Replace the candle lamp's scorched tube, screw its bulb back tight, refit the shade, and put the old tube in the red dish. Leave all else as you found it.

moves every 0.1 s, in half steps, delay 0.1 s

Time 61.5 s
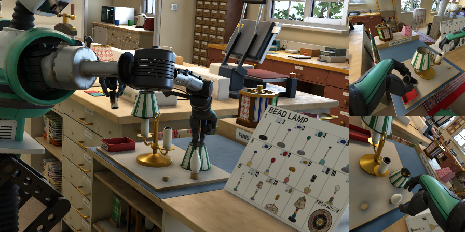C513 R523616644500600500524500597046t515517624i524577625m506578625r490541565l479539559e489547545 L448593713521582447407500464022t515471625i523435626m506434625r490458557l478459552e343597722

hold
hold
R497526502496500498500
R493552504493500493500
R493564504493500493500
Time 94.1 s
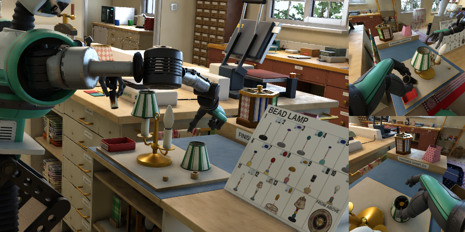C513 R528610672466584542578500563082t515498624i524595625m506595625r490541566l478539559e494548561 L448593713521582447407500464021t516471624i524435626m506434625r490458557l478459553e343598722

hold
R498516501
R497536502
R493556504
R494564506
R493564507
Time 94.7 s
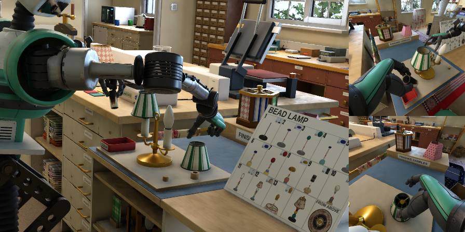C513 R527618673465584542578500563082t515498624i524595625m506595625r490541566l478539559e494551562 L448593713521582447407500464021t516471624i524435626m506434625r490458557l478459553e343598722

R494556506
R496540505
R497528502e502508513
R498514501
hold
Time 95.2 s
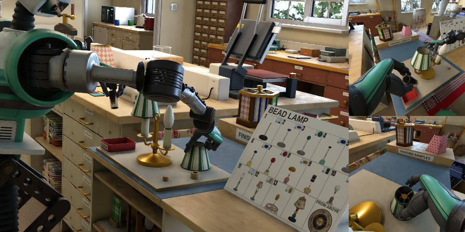C513 R526629674465584542578500563082t515498624i524595625m506595625r490541566l478539559e494556566 L448593713521582447407500464021t516471624i524435626m506434625r490458557l478459553e343598722

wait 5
R500498500
hold
hold
R499498498t500506500i500495500m500494500
R496498498t500512500i500489500m500489500
Rt500513500i500488500m500488500
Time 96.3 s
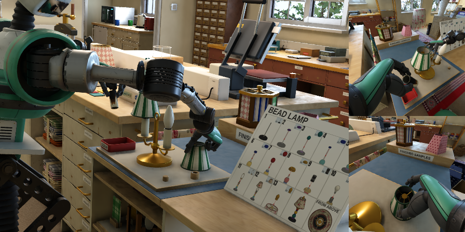C513 R526629674465584542578500563075t515501624i524592625m506592625r490541566l478539559e494556566 L448593713521582447407500464021t516471624i524435626m506434625r490458557l478459553e343598722

Rt500512500i500488500m500488500 Lt499494499i500504499
Rt500502500i499502500m500499500r500500499
Rt501507500i499502500m500498499r500500498l501500499
Rt501512500i499500500m500497499r500500497l501501497
Ri500497500m500495499r500500497
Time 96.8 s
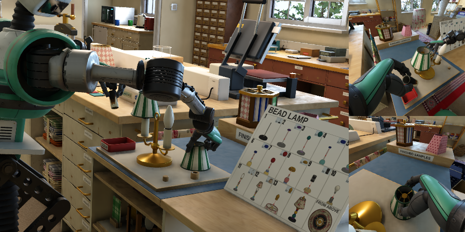C513 R526629674466584542578500563064t515508624i524585626m506587625r490541565l479539559e494555566 L448593713521582447407500464021t515471625i524436625m506434625r490458557l478459553e343598722

Rt500512500i500494500m500492500r500500497l501500497
Rm500491499r500500497l501500498 Lt501493498i499502499
R499490498r500500497l500500498
R499474498r500500497l500500498
R500436500
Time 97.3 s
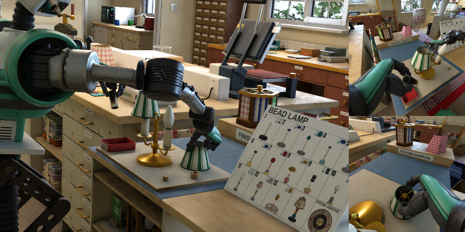C513 R526628674466584542578500563062t515508625i524584626m506586625r490540560l479540554e494555566 L448593713521582447407500464021t515471624i524436625m506434625r490458557l478459553e343598722

R498400501m500493499r500501497l500501498e497454481
R500376500e495448477
R499374498e492450477
R498374501r500501499l500501499e491452482
R500374500
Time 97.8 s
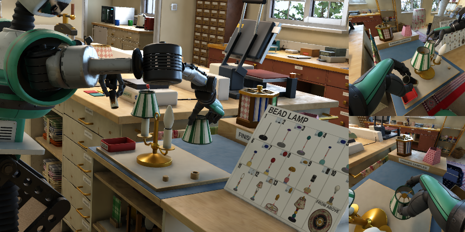C513 R526602674466584543578500563062t515508625i524584626m506586625r490541557l478541552e493545561 L448593713521582447407500464021t515471624i524435625m506434625r490458557l478459553e343598722

R497374499
R493378497500502500500t499512499r499501499
R467398486500514500500e479444471
R435424471500528500500e469438449
R404456456500540500500e462442439
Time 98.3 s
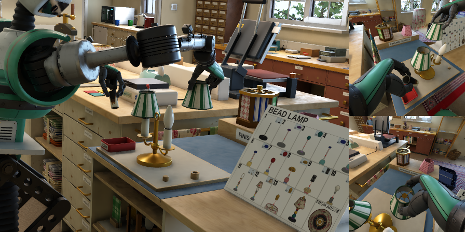C513 R522574672468584545581500558062t514508625i524584626m506586625r490543556l478542551e490534557 L448593713521582447407500464021t515471624i524435625m506434625r490458557l478459553e343598722

R392486452500546500500
R403518458500542500500
R431538471501532502500
R464546485
R487540494
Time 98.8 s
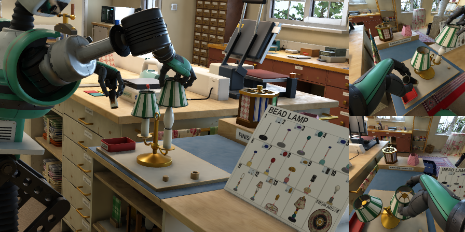C513 R501574663485583553596499528062t514508624i524584626m506586625r489543556l478542551e483526546 L448593713521582447407500464021t515471624i524435625m506434625r490458557l478459553e343598722

R497524499498500501500
Rt501512499
hold
hold
R500500500
hold
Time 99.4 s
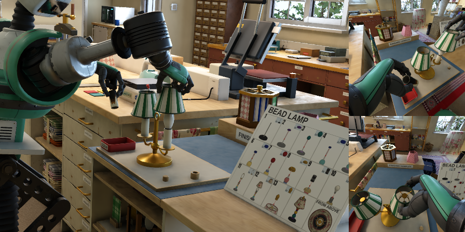C513 R500579663485584552596500528062t515508624i524584626m506586625r489543556l478542551e484527546 L448593713521582447407500464021t515471624i524435625m506434625r490458557l478459553e343598722

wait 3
R500506500499500498500
R498516501498500497500
R498526501496500498500e503496512
R498532501496500498500 Lt502493499
R500534500
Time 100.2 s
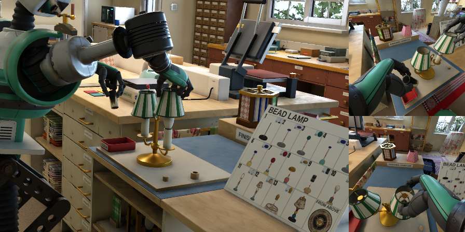C513 R500582663486585551596499528062t515508624i524584626m506586625r489543556l478542551e485527547 L448593713521582447407500464021t515471624i524435625m506434625r490458557l478459553e343598722

R499536498
R500530500
R500524500
R500516500
R500512500
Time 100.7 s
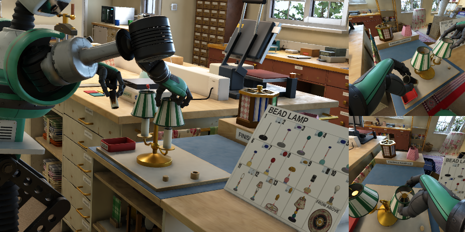C513 R500590663486585550596499528062t515508624i524584626m506586625r489543556l478542551e486529549 L448593713521582447407500464021t516471625i524435625m506435625r490458557l478459553e343598722

Lt499493498
hold
hold
R500498500t501506500i499498500m500497500 L503512505500486500500
Rt500499500i500499500m500499500 L507526510500470500500
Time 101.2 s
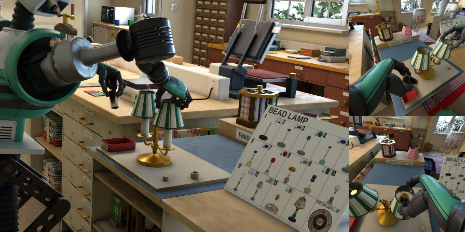C513 R500591663486585550596499528062t515508624i524584626m506586625r489543556l478542551e487530549 L448593713521582447407500463021t515471624i524435625m506434625r490458557l478459553e343598722

R500496500i500501500m500501500 L509544513499452498500
R499492498t500499500i500502500m500502500 L510552515499440498500
R501480497t500499500i500503500m500503500 L510558512498434501500
R500466493t500497500i500503500m500503500r500500501e489484491 L511556505498432501500
R500446486t500492500i500508500m500508500r500499504l500499504e483480478 L509552499500432500500
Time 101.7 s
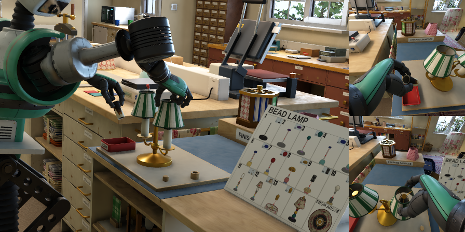C513 R500588663486585550596499528067t515506624i524587626m506589625r490543556l478542551e486530549 L451604717543581461433500426021t515471624i524435625m506434625r490458557l478459553e338603715

R495430477t500492500i500509500l500499503e478482467 L506550494502432499500
R487416463r501497504l501498505e473488451 L503546491503434501500
R478414448r501498504l501499504e468496440 L503544486501434502500
R473410441l500500503 L503534486501444502500
R470414440500500500500r500500502l500500502 L502528489501458502500
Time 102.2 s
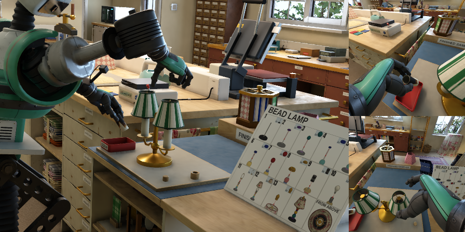C513 R497570655486585551596499528084t515497624i524596626m506596625r491540563l479539557e480526539 L453616717558581491484500401021t515471624i524435625m506434625r490458557l478459553e343615702

R476428449r500500502e479524454 L501516494501476502500
R482444462
R491470479r500500502l501500501
R496488493r499501501
hold
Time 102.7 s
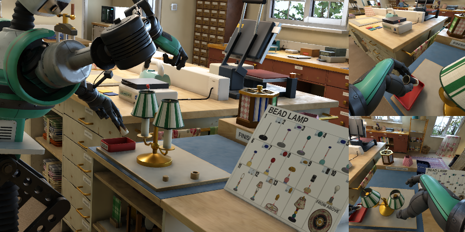C513 R492556645487585551596498528084t515497624i524596626m506596625r491540565l479539559e475530529 L453619716559581500499501400021t515471624i524435625m506434625r490458557l478459553e348619697

hold
hold
L500510500
L501522502
L499538503
L499544503
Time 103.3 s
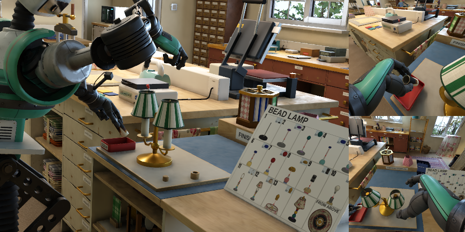C513 R492556645486585551596499528084t515497624i524596626m506596625r490540566l479539559e475530529 L453621716559581500498501400021t515471624i524435625m506434625r490458557l478459553e347619697

L499542503
L499532503
L500522500
L500514500
hold
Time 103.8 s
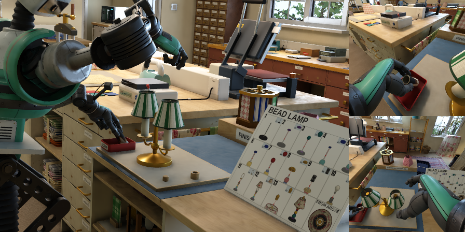C513 R492556645486585551596499528084t515497624i524596626m506596625r490540566l479539559e475530529 L453630717559581499498501400021t515471624i524435625m506434625r490458557l478459553e344619695

hold
hold
hold
Lt500497499i500501500m500502499
L500500500t499500500i500500501m500501500
Lt500501500i500499500m500499500
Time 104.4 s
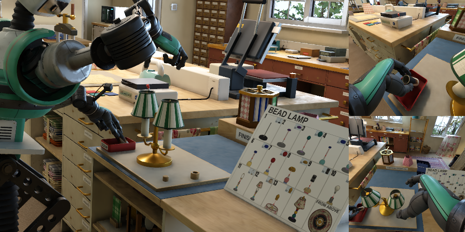C513 R492556645486585551596499528084t515497624i524596626m506596625r490540566l479539559e475530529 L453630717559581500498501400021t515471624i524435625m506434625r490458557l478459553e343619694

L501498502t500501500i500498500m500498500
L501496502t500502500i500497499m500497500
L500492500t500503500i500497500m500497500
L498480501t500509500i500492500m500492500r500501502l500501502
L498464504t500513500i500487500m500487500r500503504l500501504
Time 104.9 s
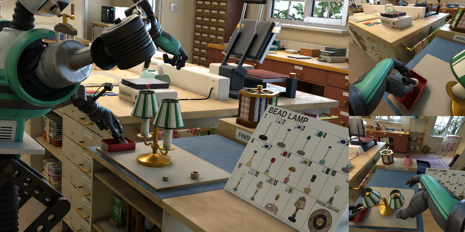C513 R492556645486585551596499528084t515497624i524596626m506596625r490540566l479539559e475530529 L453630717559581499498501400028t515474624i524432625m506431625r490458557l478459553e344619694

L495442511500504500500t500515500i500485500m500485500r500502506
L492424520500514500500m500490500l500500503e508486538
L484412544498536501500r500499503e481464563
L476410566498556501500m500499500r500500502l500500502
L476418569500560500500r500500502
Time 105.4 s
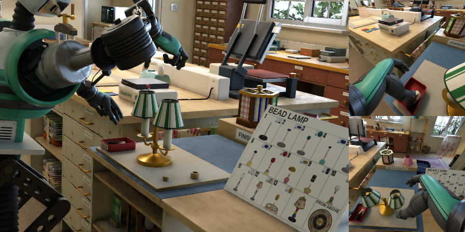C513 R492556645486585551596499528084t515497624i524596626m506596625r490540566l479539559e475530529 L452615721558581493488500401061t515491625i524415625m506415625r490460564l478460557e345616702

L480436556500550500500
L489462531500530500500l501501501
hold
L501498497499502498500
hold
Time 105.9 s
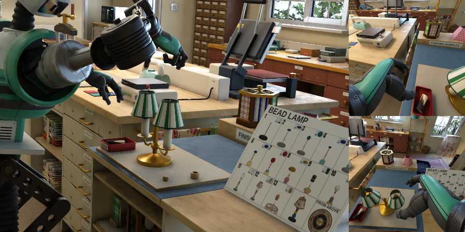C513 R492556645486585551596499528084t515497624i524596626m506596625r490540566l479539559e475530529 L448602732551582474454500411062t515492624i524415625m506415625r490460566l479461559e338606712

hold
hold
hold
L500500500
hold
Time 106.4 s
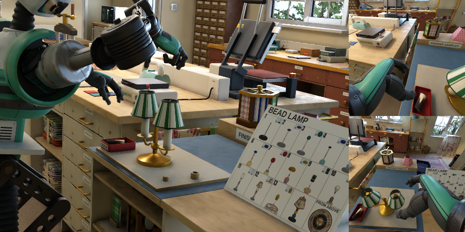C513 R492556645486585551596499528084t515497624i524596626m506596625r490540566l479539559e475530529 L448602731552582474454500411062t515492624i524415625m506415625r490460566l479461559e338607712

hold
hold
hold
hold
hold
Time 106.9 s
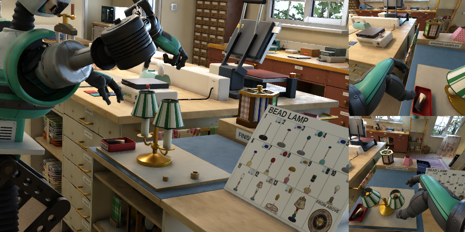C513 R492556645486585551596499528084t515497624i524596626m506596625r490540566l479539559e475530529 L448602731551582474455500411062t515492624i524415625m506415625r490460566l479461559e338607712

hold
hold
hold
hold
hold
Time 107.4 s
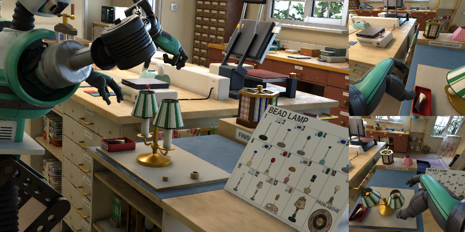C513 R492556645486585551596499528084t515497624i524596626m506596625r490540566l479539559e475530529 L448602731551582474455500411062t515492624i524415625m506415625r490460566l479461559e338607712

done
